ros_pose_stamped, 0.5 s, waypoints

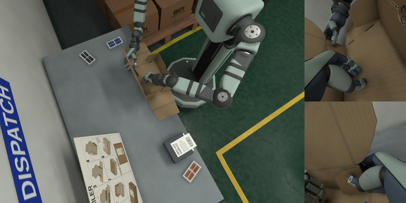R 537 -39 53, 3 97 -26, 100 -4 0, 7, tips 14 38 100, 17 55 105, 3 60 104, -10 74 102. L 479 73 15, 1 -1 -100, -38 92 -1, 16, tips 13 -25 104, 17 -53 105, 4 -54 105, -10 -55 102. Base. Camera 691 459 977, -16 -26 -95, -89 45 3
right_pose: {position: {x: 0.5374, y: -0.0392, z: 0.0533}, orientation: {x: -0.571, y: -0.550, z: -0.438, w: 0.424}}
right_gripper: {position: 0.0071}
right_thumb: {thumb_x: 0.0144, thumb_y: 0.0382, thumb_z: 0.1003}
right_index: {index_x: 0.0169, index_y: 0.0554, index_z: 0.1051}
right_middle: {middle_x: 0.0034, middle_y: 0.0604, middle_z: 0.1043}
right_ring: {ring_x: -0.0105, ring_y: 0.0736, ring_z: 0.1024}
left_pose: {position: {x: 0.4794, y: 0.0731, z: 0.0152}, orientation: {x: -0.195, y: 0.981, z: -0.005, w: 0.005}}
left_gripper: {position: 0.0160}
left_thumb: {thumb_x: 0.0129, thumb_y: -0.0253, thumb_z: 0.1043}
left_index: {index_x: 0.0175, index_y: -0.0533, index_z: 0.1048}
left_middle: {middle_x: 0.0036, middle_y: -0.0544, middle_z: 0.1048}
left_ring: {ring_x: -0.0104, ring_y: -0.0553, ring_z: 0.1017}
base: {forward: 0.0000, left: 0.0000, turn_left: 0.000}

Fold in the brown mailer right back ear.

right_pose: {position: {x: 0.5314, y: -0.0288, z: 0.0473}, orientation: {x: -0.572, y: -0.550, z: -0.436, w: 0.424}}
right_gripper: {position: 0.0228}
right_thumb: {thumb_x: 0.0135, thumb_y: 0.0294, thumb_z: 0.1045}
right_index: {index_x: 0.0169, index_y: 0.0629, index_z: 0.1060}
right_middle: {middle_x: 0.0033, middle_y: 0.0680, middle_z: 0.1047}
right_ring: {ring_x: -0.0106, ring_y: 0.0753, ring_z: 0.1024}
left_pose: {position: {x: 0.4764, y: 0.0792, z: 0.0014}, orientation: {x: -0.197, y: 0.980, z: -0.002, w: 0.001}}
left_gripper: {position: 0.0318}
left_thumb: {thumb_x: 0.0100, thumb_y: -0.0093, thumb_z: 0.1061}
left_index: {index_x: 0.0171, index_y: -0.0532, index_z: 0.1056}
left_middle: {middle_x: 0.0036, middle_y: -0.0546, middle_z: 0.1049}
left_ring: {ring_x: -0.0104, ring_y: -0.0558, ring_z: 0.1017}
